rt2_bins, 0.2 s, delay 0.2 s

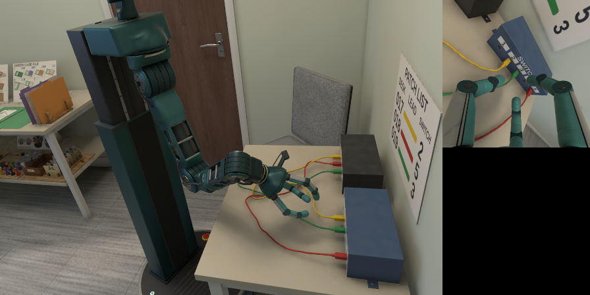R 561 41 113, 77 28 -57, 55 -75 38, 46, tips 0 -32 152, 26 15 152, -27 16 152. Base. Camera 868 -619 744, -58 64 -50, 79 60 -14

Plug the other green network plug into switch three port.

0 121 129 131 130 125 126 169 128 128 128 128 128 128 128 128 128 128 128 128
